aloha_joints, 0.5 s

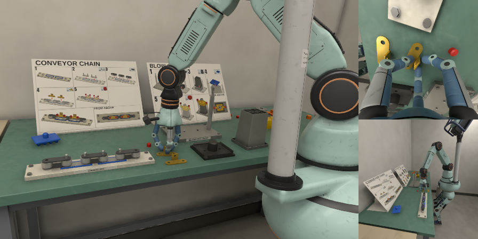R joints -40 33 113 -9 28 60, 332 298 18, 0 1 -100, 98 -22 0, 20, tips 0 -19 147, 15 9 146, -16 9 147. Torso joints 290. Base. Camera -439 609 394, 87 -39 -31, -39 -92 7
[-0.698, 0.581, 1.977, -0.153, 0.489, 1.053, 0.14, 0.000, -0.019, 0.147, 0.015, 0.009, 0.146, -0.016, 0.009, 0.147, 0.290, 0.000, 0.000, 0.000]

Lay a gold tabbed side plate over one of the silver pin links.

[-0.697, 0.584, 1.977, -0.154, 0.486, 1.054, 0.05, 0.000, -0.011, 0.147, 0.010, 0.006, 0.146, -0.009, 0.005, 0.147, 0.290, 0.000, 0.000, 0.000]
